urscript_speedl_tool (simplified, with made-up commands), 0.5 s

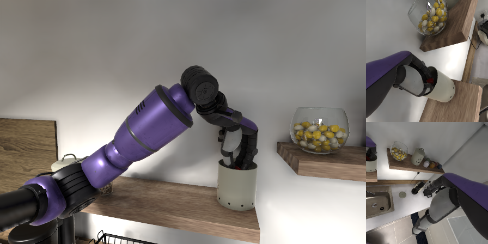R 271 -52 67, 0 100 0, 86 0 51, 168, tips 26 -19 216, 37 182 218, 7 183 219, -22 184 213, -49 181 180. L 189 223 646, 4 97 24, -81 17 -56, 17, tips 26 -59 217, 41 -107 219, 11 -98 218, -17 -72 107, -38 -71 96. Camera 1716, 0 10 99, 100 -1 0

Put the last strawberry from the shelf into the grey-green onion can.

right: speedl(in_tool([0.000, 0.000, 0.000, 0.00, 0.00, 0.00]), a=5)
right: rq_move(0)
right: set_thumb([0.000, 0.000, 0.000])
right: set_index([0.000, 0.000, 0.000])
right: set_middle([0.000, 0.000, 0.000])
right: set_ring([0.000, 0.000, 0.000])
right: set_little([0.000, 0.000, 0.000])
left: speedl(in_tool([0.000, 0.000, 0.000, 0.00, 0.00, 0.00]), a=5)
left: rq_move(219)
left: set_thumb([0.000, 0.006, 0.000])
left: set_index([0.001, -0.004, 0.002])
left: set_middle([0.000, -0.020, 0.001])
left: set_ring([0.000, 0.003, 0.006])
left: set_little([-0.001, 0.002, 0.006])
